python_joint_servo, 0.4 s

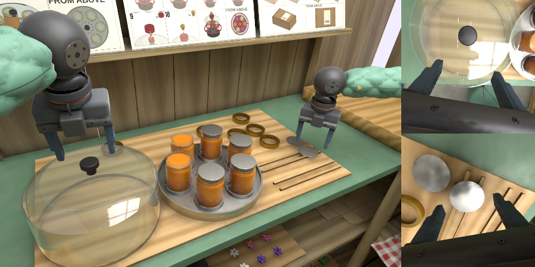R joints 107 63 -107 116 -84 85 -74, 685 -348 62, 0 0 -100, -82 -57 0, 79. L joints 118 66 -97 120 100 -91 45, 656 329 252, 20 -4 -98, -18 -98 0, 80. Torso joints 496. Base. Camera 191 332 559, 74 -39 -54, -45 -89 3
right.servo_j([1.871, 1.108, -1.876, 2.020, -1.469, 1.475, -1.294])
right.gripper.move(0.079)
left.servo_j([2.059, 1.148, -1.696, 2.101, 1.753, -1.592, 0.777])
left.gripper.move(0.080)
torso.move(0.496)
base.move(0.000, 0.000, 0.000)

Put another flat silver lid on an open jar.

right.servo_j([1.870, 1.104, -1.875, 2.021, -1.471, 1.475, -1.289])
